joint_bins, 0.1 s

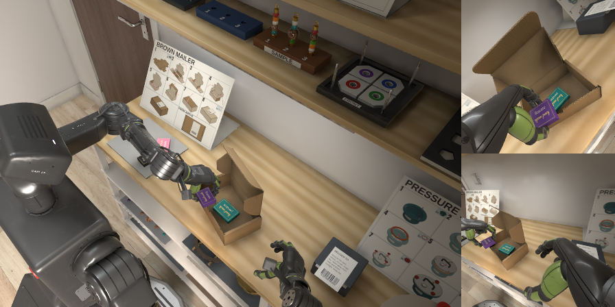R joints -11 55 43 109 101 -88 13, 353 -388 981, -8 64 -76, 99 12 0, 71, tips 15 4 124, 24 90 126, 6 90 125, -10 41 66, -22 39 59. L joints 78 11 -85 111 43 -90 79, 416 -80 904, 0 0 -100, -95 31 0, 43, tips 15 -18 124, 23 -76 125, 6 -76 125, -10 -42 56, -22 -42 51. Torso joints 377. Base. Camera -10 -604 1876, 47 46 -75, 69 -72 0

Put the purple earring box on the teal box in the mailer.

128 128 128 128 128 128 128 191 128 128 128 128 128 128 128 128 128 128 128 128 128 128 128 128 124 128 122 127 127 129 76 128 128 128 128 128 128 128 128 128 128 128 128 128 128 128 128 128 128 128
